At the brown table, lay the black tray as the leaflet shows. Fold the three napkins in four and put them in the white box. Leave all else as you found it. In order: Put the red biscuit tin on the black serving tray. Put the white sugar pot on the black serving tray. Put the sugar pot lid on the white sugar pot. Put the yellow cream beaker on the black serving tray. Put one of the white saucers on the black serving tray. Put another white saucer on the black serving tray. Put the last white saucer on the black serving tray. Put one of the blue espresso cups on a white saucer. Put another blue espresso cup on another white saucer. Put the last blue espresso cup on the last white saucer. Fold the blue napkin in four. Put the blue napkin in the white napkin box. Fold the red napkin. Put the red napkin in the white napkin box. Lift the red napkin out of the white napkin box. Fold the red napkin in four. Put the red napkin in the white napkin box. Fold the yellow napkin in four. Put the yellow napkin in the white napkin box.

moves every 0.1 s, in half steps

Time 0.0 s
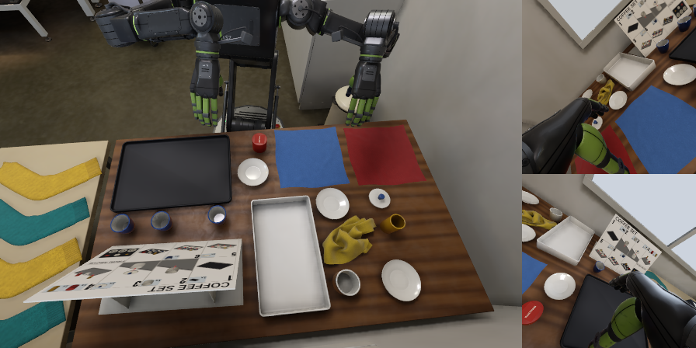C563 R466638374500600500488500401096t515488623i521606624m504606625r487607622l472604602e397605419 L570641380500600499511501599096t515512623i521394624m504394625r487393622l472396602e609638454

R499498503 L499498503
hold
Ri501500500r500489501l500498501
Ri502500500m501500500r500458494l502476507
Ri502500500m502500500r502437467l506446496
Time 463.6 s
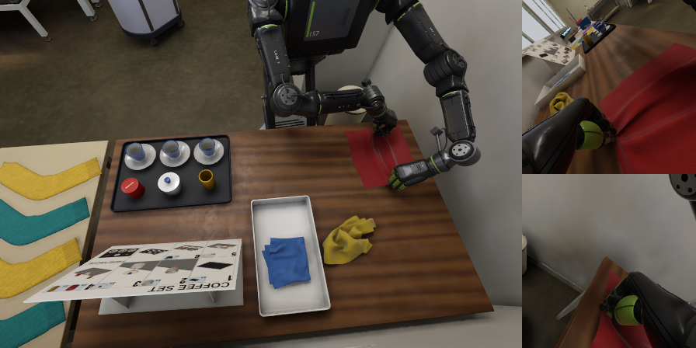C563 R620697402503600500600497507000t513548623i523545624m504549625r487547622l473549610e520644389 L623695342499600500599501514000t511458625i519450625m503451627r487453621l472451610e650634415

hold
hold
R496500501 L497504503
R496496501 L498500505
R496490501 L498494505
R498484501 L497484503
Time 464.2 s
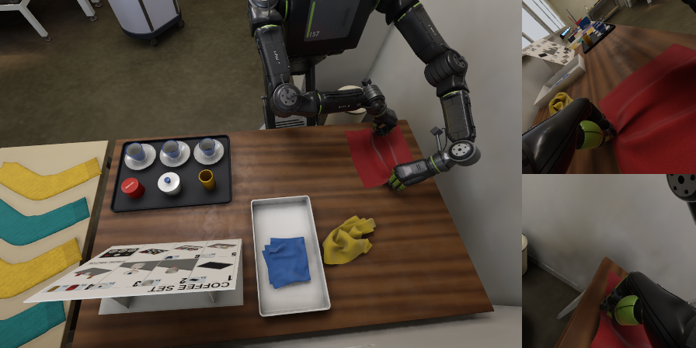C563 R619696402503600500600497507000t513548623i523545624m504549625r487547622l473549610e520644388 L623695343500600500599500513000t511453624i519453624m502451626r487453621l472451610e650634415

R498476501 L497476503t506478491
R499472503 L497472503
R499472503 L499470503
R498474501t502498501i498504501m500501500r500504500l500504500 L497472503
R498476501 L496476501
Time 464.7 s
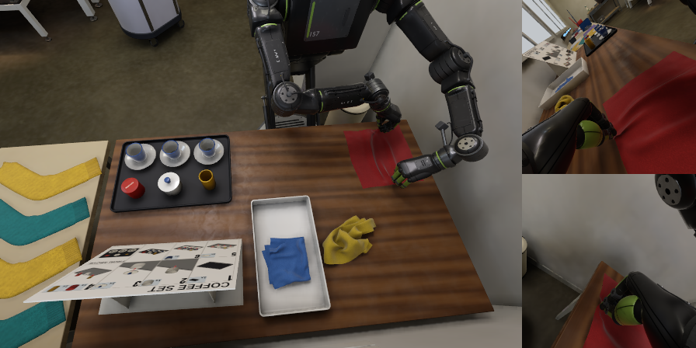C563 R620690402503600500600497507000t513548623i522547625m503550626r487549622l473551609e520641387 L623688343500600500599500513000t510452624i519453625m502450627r487453621l472451610e653631416

R496480501 L498478501t505505501i502497501m502500498r500496500l501496500
R496486501t504508497i499496498m501496498 L499484503
R498490501t503503499i500498500m500498499 L499490503
Rt502497501i501501501m500499500 Lt503500499i501500500
Rt501496500i501502501 Lt502501499
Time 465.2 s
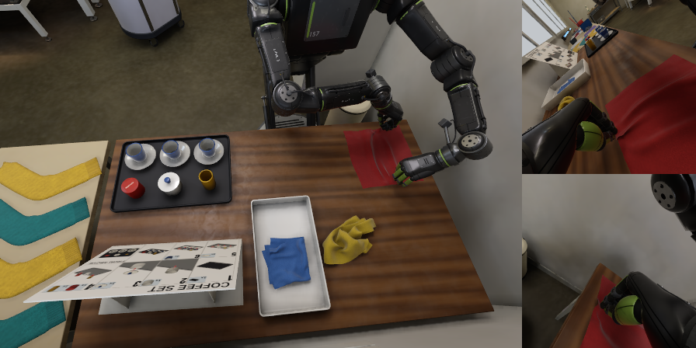C563 R619687402503600500600497507000t512548622i522549625m503551626r487551622l473553610e520639386 L623686343500600500599500514000t512454623i522451625m504448626r487449621l473447610e654630416

Rt501495500i501502501m500500499 Lt502500499
Rt501494501i501503501m500501500 Lm500502499
Rt501497500i501502500m500501500
Rt500498500i501502501 Lm500501500
R498500501t500495501i502505502m499503501r500502500l500502500 Lt501503500i501496501m500498500r500498500l500498500
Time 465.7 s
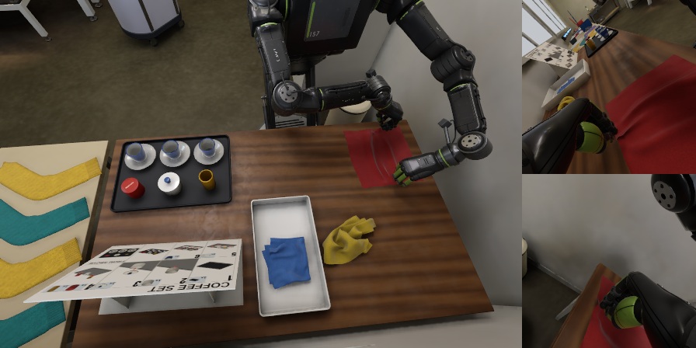C563 R619687402503600500600497507000t513546621i523550625m503551626r487551622l473553610e520639386 L623686343500600500599500514000t512455623i522451625m503448626r487449621l473447610e653630416

R497500499t500487501i501511502m499509501r500508500l500508500 L497500503t501510501i502490502m499492501r500492501l499492500
R495502498t499483501i501513501m499512501r500511500l500511500 L495502504t501516501i502487501m499488500r501491500l498489500
R494504496t500489501i499510500m500508500r500508500l500508500 L496504506t501511501i500489501m500492500r500492500l500494499
R496504495t501486501i500516500m501513500r501509499l500511500 L498506505t501515501i500485500m501487500r501491500l500491500
R496504495501500502500t501493501i499508499m501506499r500507500l500507500 L498506505t501507501i499493500m501494500r500492500l501493500
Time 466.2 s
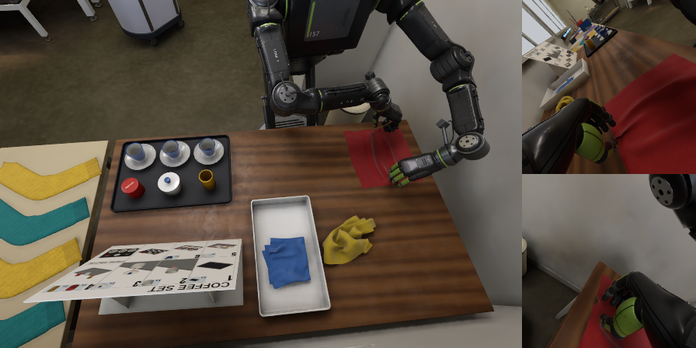C563 R619689400503600500600497507027t513526623i524568627m503568626r488564621l472567610e519640386 L623688344500600500599500514026t514473624i523432627m503433626r488436622l472434609e654631417

R494506496t501487501i499513499m501513500r500515500l500514500 L495506504t501514500i499487499m500487499r500485500l500485500
R497506497t501495501i498504499m501505500r500508500l500507500 L495506504t500505500i498496499m500496499r500492500l500493500
R497506497t501491500i499509499m501509499r500510500l500510499 L495506504t500509500i499491500m500491500r500489500l500490500
R497504499m500505499 L498506505t501505500i499495499m501495500r500494500l500493500
R497506499t501496500i499504499m500504499 L500506504
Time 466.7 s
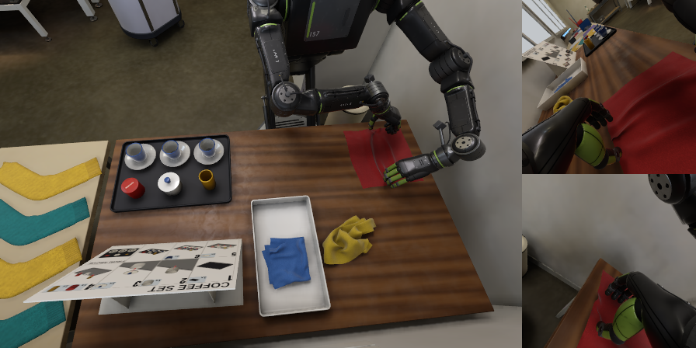C563 R618691399502600501600498507050t514515624i522579625m504579625r487579622l472581609e519641387 L623690344500600500599500514048t515485624i521421625m504422626r488421622l472419609e654632417

R497506499i499501500 L499506503
R498506501 L497506503
R498506501 L497506503
R498506501 L497504503
R498506501 L497504503
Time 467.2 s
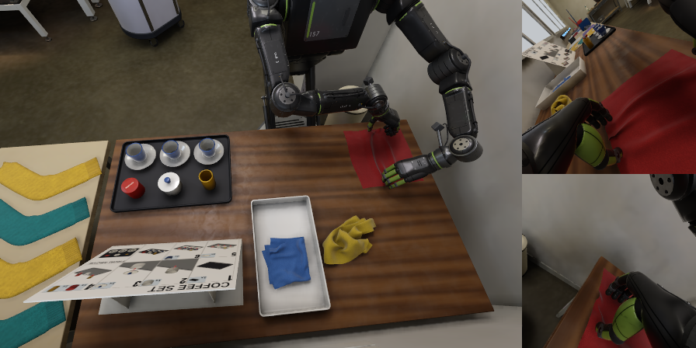C563 R618693399502600501600498507051t515514624i521580625m504580625r487579622l472582609e519642387 L623692344500600500599500514050t515486624i521421625m504421625r488420622l472418609e653633417

R498508501 L499506503
R498508501 L498508501
R498510501 L496510501
R498512501 L497510503
R498510501 L499508503
